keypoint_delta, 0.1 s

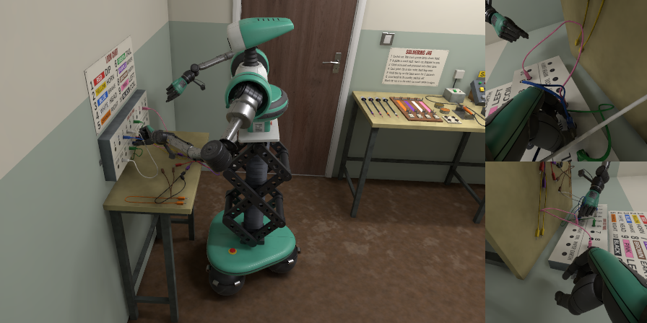R -387 789 1934, -75 66 2, -3 0 -100, 12, tips 15 28 124, 16 66 125, 7 44 74, -10 41 66, -22 39 59. L -467 843 1520, -91 40 7, -7 0 -100, 7, tips 15 -31 124, 15 -63 125, 6 -44 70, -10 -40 64, -21 -39 58. Base. Camera 1768, 2 52 85, 100 -4 0

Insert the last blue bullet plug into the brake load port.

R501499500500501504500501495t500500500i500500500m499500500r500500499l500500500 L521472500510520494511520503t499503500i499497500m500500502r500499502l500500501 B500500500
